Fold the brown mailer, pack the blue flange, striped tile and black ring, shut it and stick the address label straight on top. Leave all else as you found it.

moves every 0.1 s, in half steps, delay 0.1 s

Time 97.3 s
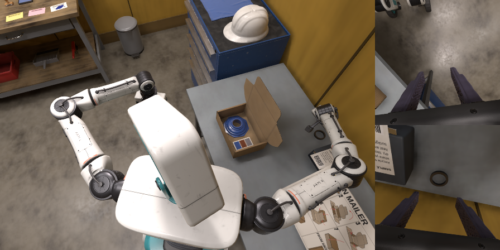C560 R657761387546587518464500593084e610678305 L445734397500600500402500522059e378662362

R499502501
hold
hold
R515534505
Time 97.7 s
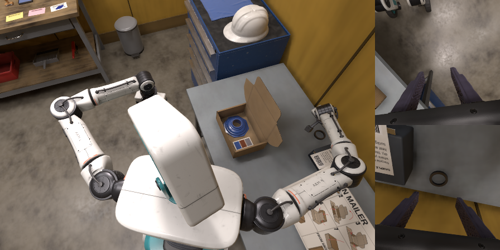C560 R657761387546587518464500593084e610678306 L445734397500600500402500522059e378662362

R531568510
R528586510e472548546
R517582507e470546542
R507566502
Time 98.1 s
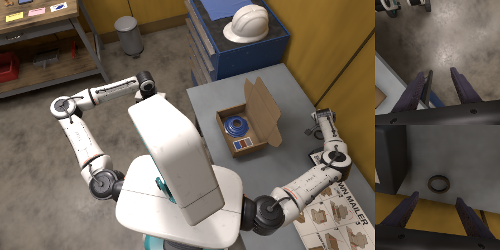C560 R662775389546587518464500593084e606685312 L445734397500600500402500522059e378662362

R503550500
R500526500
R499508501
hold
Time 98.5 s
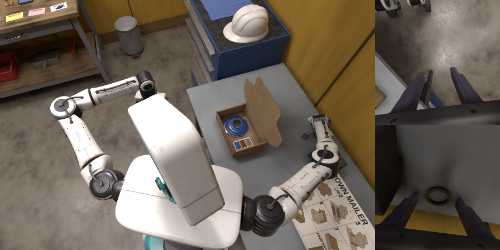C560 R662784389546587518464500593084e602692316 L445734397500600500402500522059e378662362

R500500500500500500460
R500500500500500500460
R500500500500500500460
R500500500500500500460
R500500500500500500460
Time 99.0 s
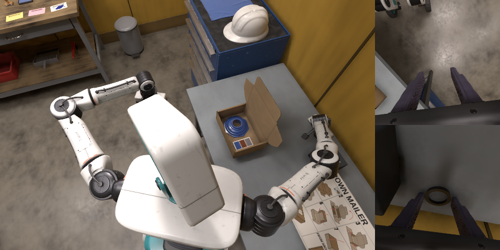C560 R662784389546587518464500593063e602692316 L445734397500600500402500522059e378662362

R500500500500500500490
R497492500500500500490
R489456496500500500490
R479416492
R474394488
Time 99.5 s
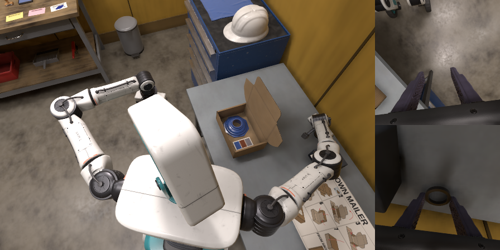C560 R661780389547587518464500593056e604689314 L445734397500600500402500522059e378662362

R477400489e527440461
R486438493e513464481 Le501506501
hold
hold
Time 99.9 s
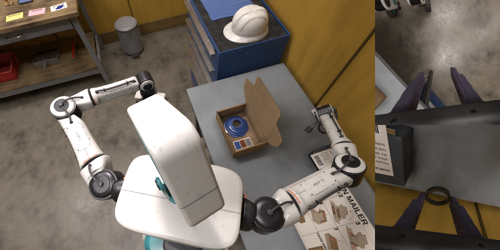C560 R656761387546587519464499593056e610677306 L445734397500600500402500522059e378662362

hold
R466484474497498505500
R431468446495498512500
R419460435495498515500
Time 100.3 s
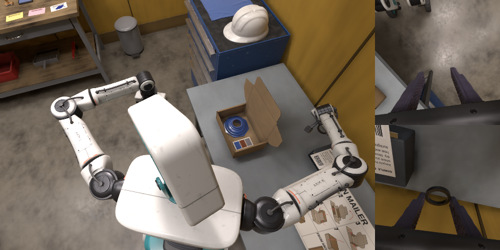C560 R654760385545588518463500593056e611676303 L445734397500600500402500522059e378663362

R419464435493498517500
R417472437492498515500
R413478435493500514500
R412484436495500510500
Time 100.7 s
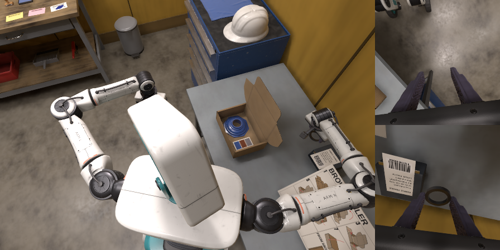C560 R636753371535592515461500592056e616673288 L445734397500600500402500522059e378663362

R410490438495502510500
R410494441495504510500
R410494441495504507500e500498470
R409496439495504507500e500496476
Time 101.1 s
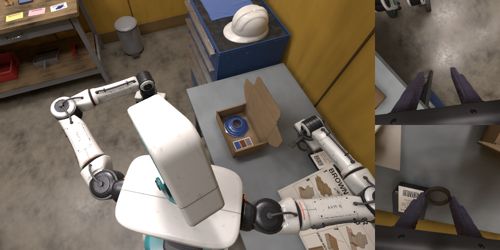C560 R619750359530595513462499593056e617673278 L445734397500600500402500522059e378663362

R409496442497504508500e501498483
R404496454497504508500e500498503
R398498470e498494531
R397502495497502505500e493490568
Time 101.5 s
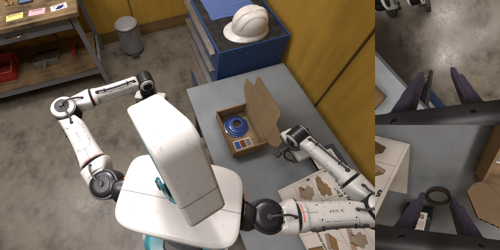C560 R597749346525596510465499594056e617673275 L445734397500600500402500522059e378662362

R398502521498502504500
R405506541500504500500
R417514557502504493500
R434522574505504488500
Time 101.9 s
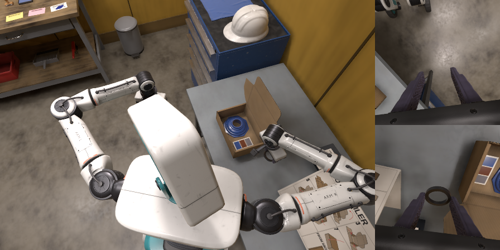C560 R578749348524597508467500594056e614670294 L445734397500600500402500522059e378663362

R451526586507502483500e434502622
R460530591508502479500
R465532590508504479500
R468542582507504481500
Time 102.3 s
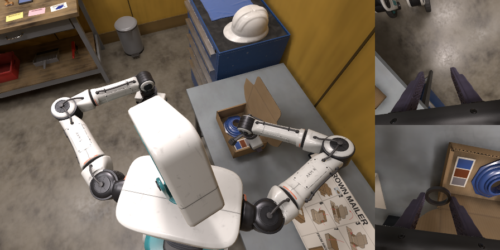C560 R564755367537592511470501595056e600671322 L445734397500600500402500522059e378663362

R475556568507502483500
R486576539e452540537
R496590514503498497500
R503582500503498500500
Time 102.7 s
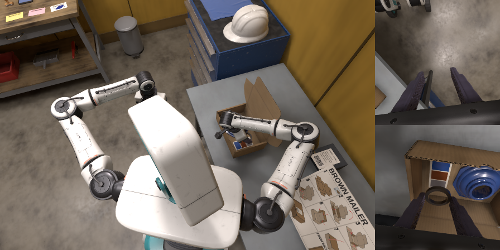C560 R558767381548587512473501596056e585679336 L445734397500600500402500522059e378663362

R503560497501498501510
R501530499
hold
hold
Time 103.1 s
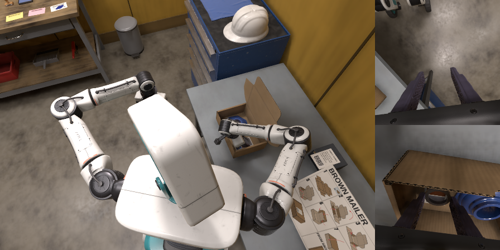C560 R558780381548587514472500596056e582687337 L445734397500600500402500522059e378663362

hold
hold
hold
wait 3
R486460496
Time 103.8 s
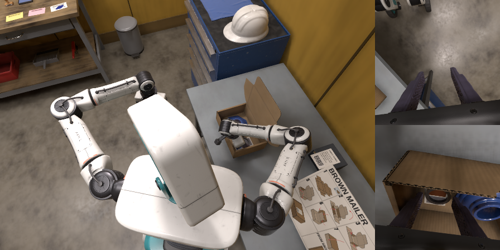C560 R558780381548587514472500596066e583687337 L445734397500600500402500522059e378663362

R469422492e495458510
R461406492e495448510
R462408491e494452508
R469420490496492504500
